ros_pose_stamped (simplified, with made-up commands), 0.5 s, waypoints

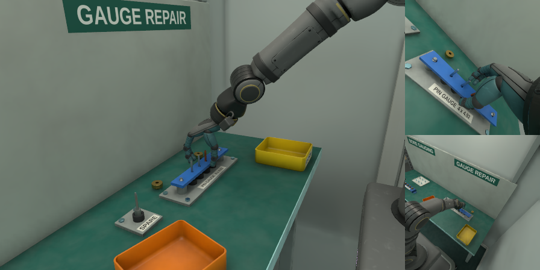R 526 16 847, 0 0 -100, 100 1 0, 44, tips 12 11 105, 20 68 105, 5 68 105. Base. Camera 199 552 1142, 48 -80 -35, -86 -51 -3
pose: {position: {x: 0.5263, y: 0.0157, z: 0.8465}, orientation: {x: -0.705, y: -0.709, z: -0.003, w: 0.001}}
gripper: {position: 0.0443}
thumb: {thumb_x: 0.0125, thumb_y: 0.0108, thumb_z: 0.1046}
index: {index_x: 0.0204, index_y: 0.0676, index_z: 0.1051}
middle: {middle_x: 0.0049, middle_y: 0.0677, middle_z: 0.1049}
base: {forward: 0.0000, left: 0.0000, turn_left: 0.000}

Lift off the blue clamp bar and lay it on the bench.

pose: {position: {x: 0.5261, y: 0.0163, z: 0.8395}, orientation: {x: -0.705, y: -0.710, z: -0.002, w: 0.000}}
gripper: {position: 0.0423}
thumb: {thumb_x: 0.0125, thumb_y: 0.0139, thumb_z: 0.1046}
index: {index_x: 0.0204, index_y: 0.0652, index_z: 0.1051}
middle: {middle_x: 0.0049, middle_y: 0.0653, middle_z: 0.1049}
base: {forward: -0.0001, left: 0.0001, turn_left: 0.000}
